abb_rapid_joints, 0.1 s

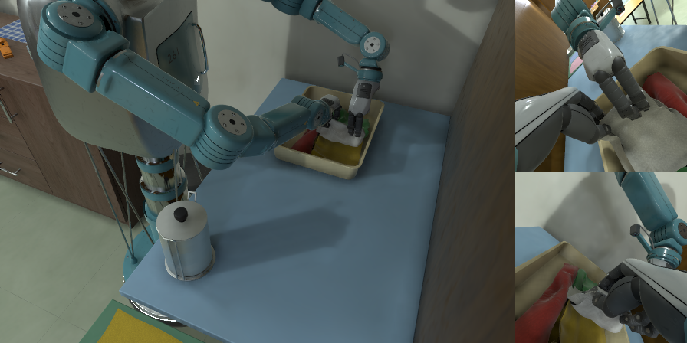R joints 64 7 -93 72 63 -16 0, 477 149 894, 14 35 -93, 34 87 37, 0, tips 16 43 121, 20 58 124, 5 58 124. L joints 72 24 -84 53 110 -61 -78, 552 137 897, 5 3 -100, 6 100 4, 0, tips 16 -41 123, 21 -56 125, 4 -55 125. Torso joints 377. Base. Camera 519 -775 1582, -19 69 -70, 97 26 0
T_ROB_R: MoveAbsJ [64.5,7.5,-93.5,71.5,63.5,-15.7,-0.2], vmax, fine, tool0;
T_ROB_R: g_MoveTo 0.0;
T_ROB_R: Set_thumb [15.7,43.1,121.3];
T_ROB_R: Set_index [19.9,58.0,124.3];
T_ROB_R: Set_middle [4.7,58.3,124.2];
T_ROB_L: MoveAbsJ [72.4,24.4,-83.6,52.6,110.2,-61.4,-78.4], vmax, fine, tool0;
T_ROB_L: g_MoveTo 0.0;
T_ROB_L: Set_thumb [16.4,-41.1,123.4];
T_ROB_L: Set_index [21.4,-55.8,125.3];
T_ROB_L: Set_middle [3.6,-54.8,124.5];
Set_torso [376.8];
Set_base [0.0,0.0,0.0];

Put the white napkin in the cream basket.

T_ROB_R: MoveAbsJ [64.2,8.8,-94.6,72.0,64.0,-14.3,-0.8], vmax, fine, tool0;
T_ROB_R: Set_thumb [17.8,61.0,112.9];
T_ROB_R: Set_index [19.9,43.1,118.2];
T_ROB_R: Set_middle [4.3,51.9,121.0];
T_ROB_L: MoveAbsJ [71.6,23.2,-83.9,52.1,109.8,-60.2,-78.3], vmax, fine, tool0;
T_ROB_L: Set_thumb [16.6,-51.0,119.9];
T_ROB_L: Set_index [20.7,-47.5,122.2];
T_ROB_L: Set_middle [3.9,-51.5,122.9];
Set_torso [375.7];
